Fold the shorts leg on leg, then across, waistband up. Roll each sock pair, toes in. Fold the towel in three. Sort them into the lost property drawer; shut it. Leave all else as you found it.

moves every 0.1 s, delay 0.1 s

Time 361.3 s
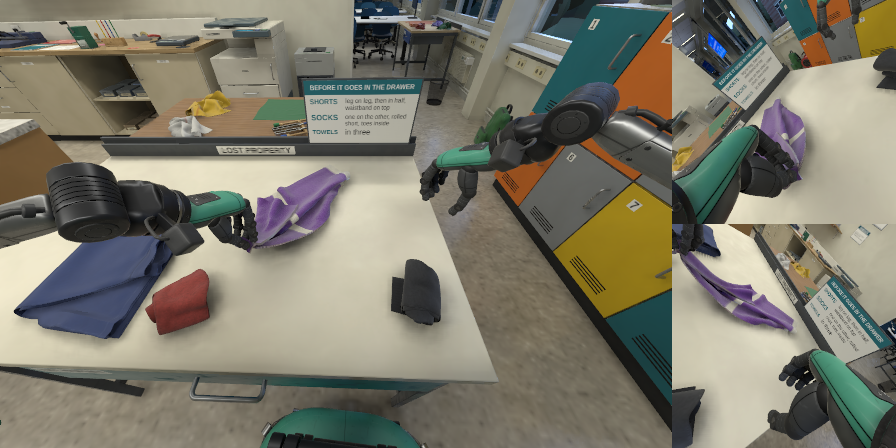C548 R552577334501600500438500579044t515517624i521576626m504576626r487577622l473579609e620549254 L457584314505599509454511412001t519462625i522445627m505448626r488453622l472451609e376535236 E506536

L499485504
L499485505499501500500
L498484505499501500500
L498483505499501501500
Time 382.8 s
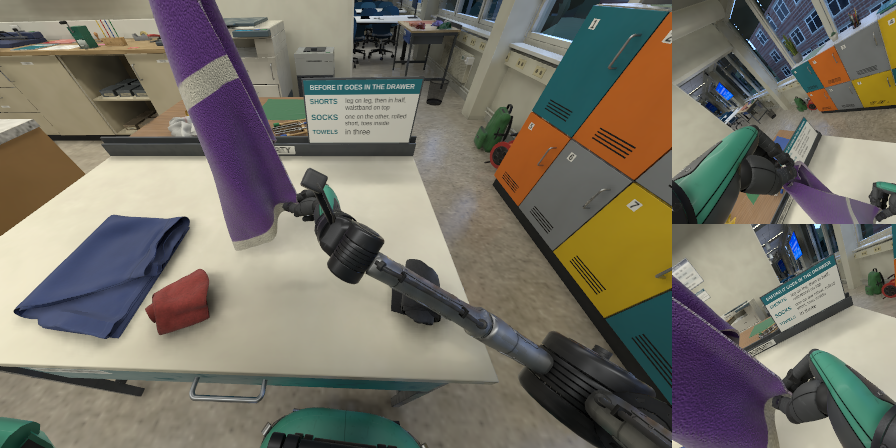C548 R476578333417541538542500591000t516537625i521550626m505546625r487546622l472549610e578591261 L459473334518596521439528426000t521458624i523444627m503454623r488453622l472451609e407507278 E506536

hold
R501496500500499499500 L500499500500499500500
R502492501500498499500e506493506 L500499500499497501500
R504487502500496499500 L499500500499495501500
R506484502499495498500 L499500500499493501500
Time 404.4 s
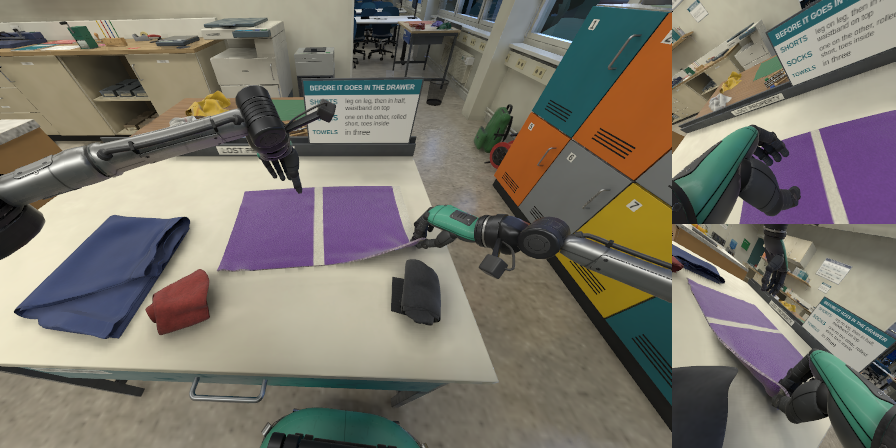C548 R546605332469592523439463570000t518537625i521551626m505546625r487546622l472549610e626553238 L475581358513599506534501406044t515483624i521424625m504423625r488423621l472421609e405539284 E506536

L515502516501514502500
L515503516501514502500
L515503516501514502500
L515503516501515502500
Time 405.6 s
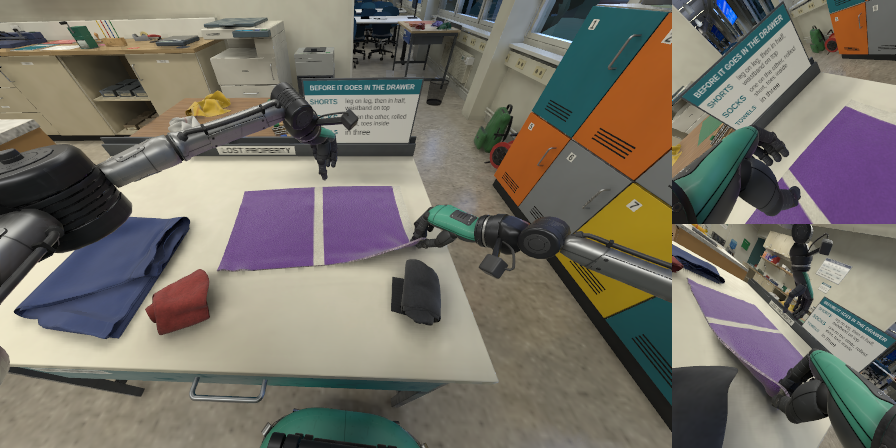C548 R546605332469592523439463570000t518537625i521551626m505546625r487546622l472549610e626553238 L494587379504600500470501405044t515483624i521424625m504423625r488423621l472421609e427542294 E506536

L515508516501514502500
L513507515501513502500
L511507514500511502500
L508505511500509502500
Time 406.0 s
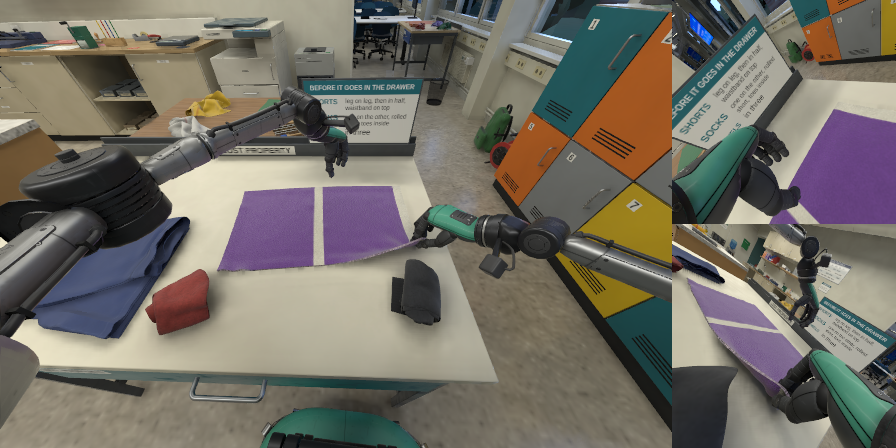C548 R546605332469592523439463570000t518537625i521551626m505546625r487546622l472549610e626553238 L499590385501600500453501411044t515483624i521424625m504423625r488423621l472421609e436543296 E506536

L506503507501506501500
L503501503
L501500501501501500500
hold
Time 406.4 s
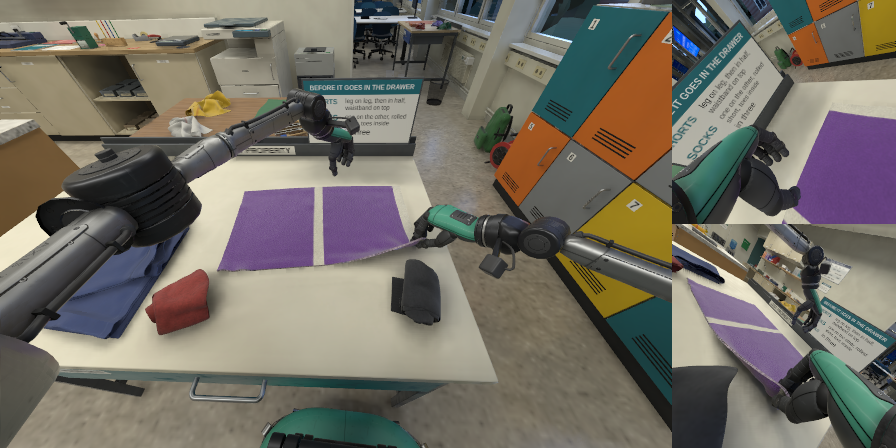C548 R546605332469592523439463570000t518537625i521551626m505546625r487546622l472549610e626553238 L501592389500600500445500416044t515483624i521424625m504423625r488423621l472421609e444544297 E506536

hold
hold
R496500500 B500499498
R491500501500499500500 B501498494
R486500502500498500500 B501496490
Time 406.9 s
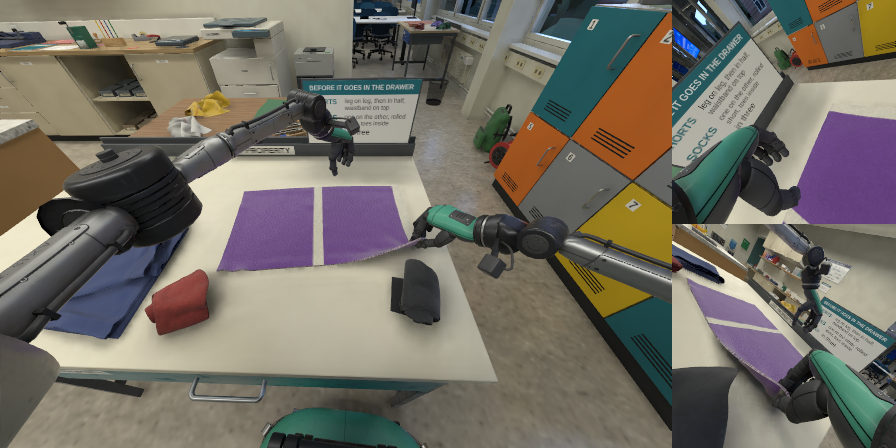C548 R545605332469592523439463570000t518537625i521551626m505546625r487546622l472549610e626554239 L501592389500600500445500416044t515483624i521424625m504423625r488423621l472421609e444544297 E506536

R483500504500497500500 L500500500 B502494486
R478500504500496500500 B502492483
R475499504500496500500 B502492481
R472499504500496500500 B502491479
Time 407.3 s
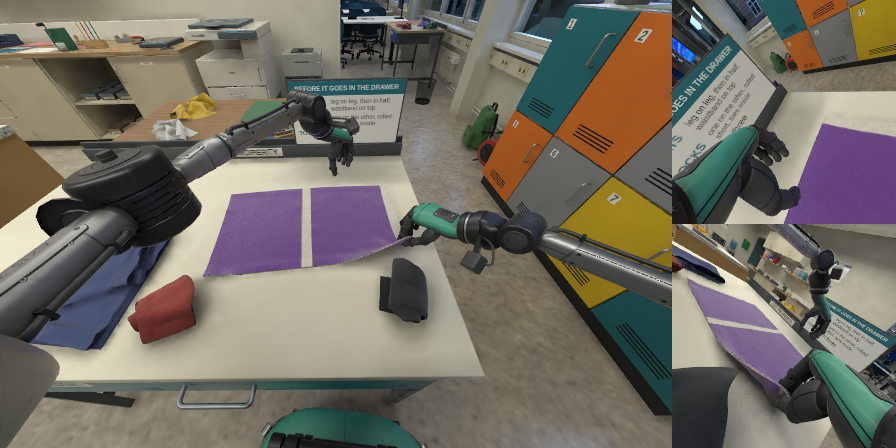C548 R536605333468592521435463567000t518537625i521551626m505546625r487546622l472549610e622558245 L501592389500600500445500416044t515483624i521424625m504423625r488423621l472421609e443544297 E506536

R471499503500496500500e489506519 B503491478
R471500503500496500500 B503490478
R473500503500496500500 B502491479
R476500501500496500500 B502492481
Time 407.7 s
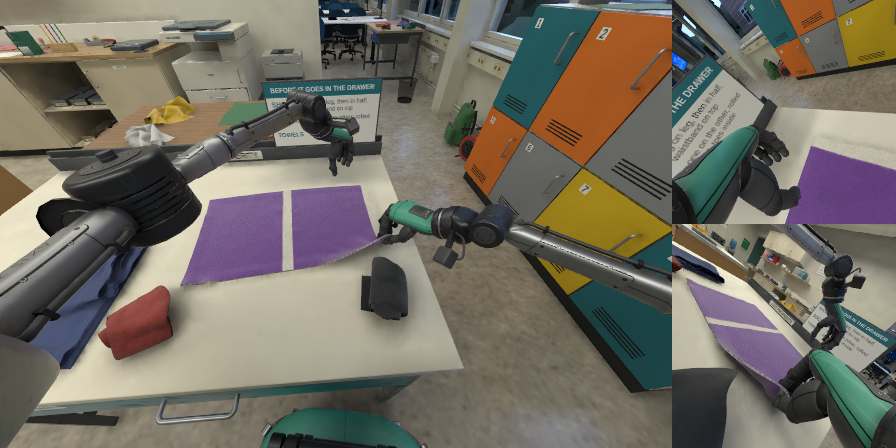C548 R525605334467593519432463563000t518537625i521551626m505546625r487546622l472549610e618560251 L501592389500600500445500416044t515483624i521424625m504423625r488423621l472421609e442544297 E506536

R479499500500497500500 B502493483
R482499500501497500500 B501494487
R488500501 B501496491
R494499500 B501498495
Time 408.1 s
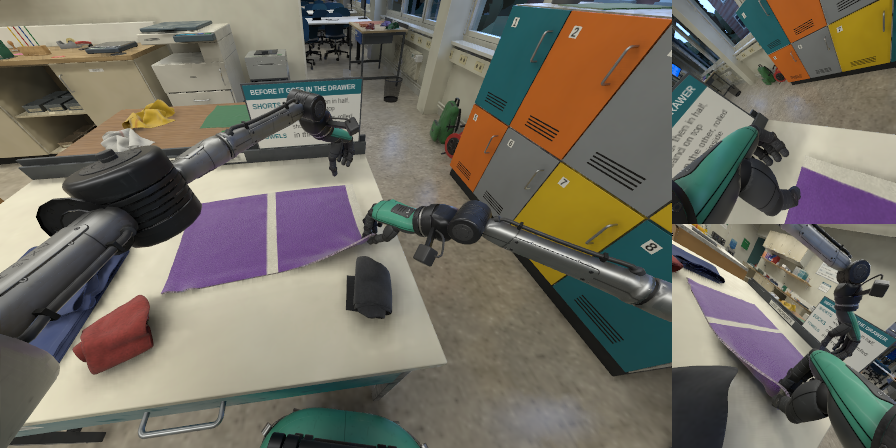C548 R517605334466592518429462560000t518537625i521551626m505546625r487546622l472549610e614563256 L501592389499600500445500416044t515483624i521424625m504423625r488423621l472421609e443544297 E506536

hold
hold
hold
hold
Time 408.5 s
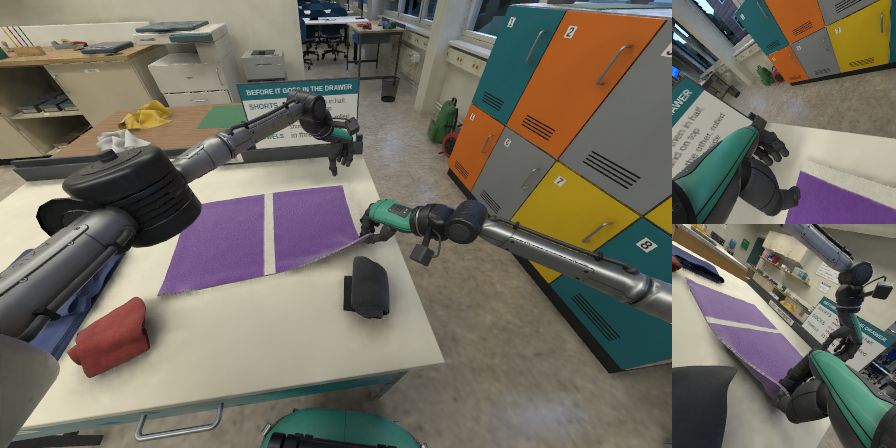C548 R516605334466592518429462560000t518537625i521551626m505546625r487546622l472549610e614563256 L501592389500600500445500416044t515483624i521424625m504423625r488423621l472421609e444544297 E506536

hold
L500502499
L500505498
L501510497
L502513496
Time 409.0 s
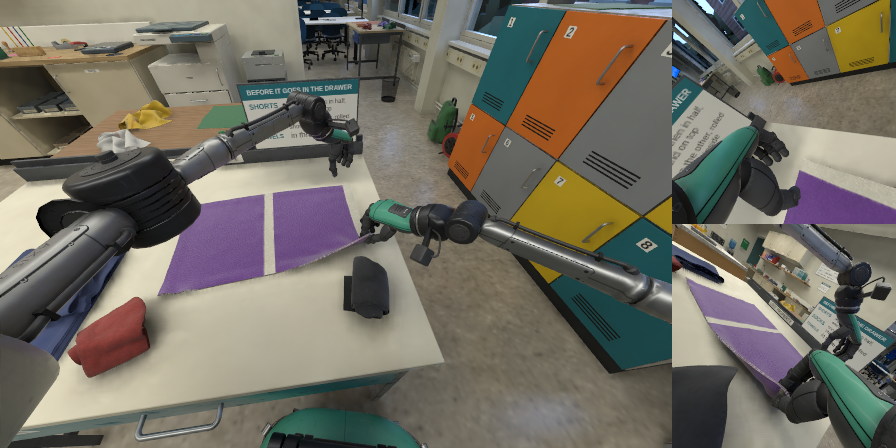C548 R516605334466592518429462560000t518537625i521551626m505546625r487546622l472549610e614563256 L501594389500600500445500416044t515483624i521424625m504423625r488423621l472421609e443545297 E506536

L501516495
L501518496
L500519498
L501520499
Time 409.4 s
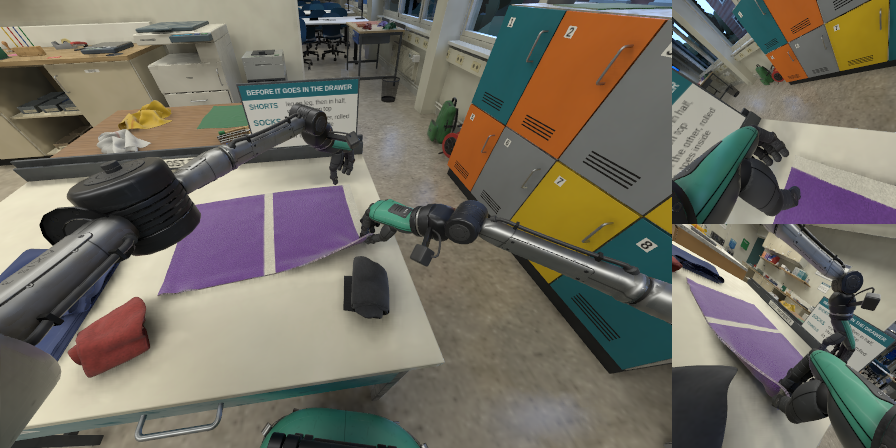C548 R516605334466592518429462560000t518537625i521551626m505546625r487546622l472549610e614563256 L502601387500600500445500416044t515483624i521424625m504423625r488423621l472421609e443549296 E506536

L500518500
L500515499
L500511499
L500507500
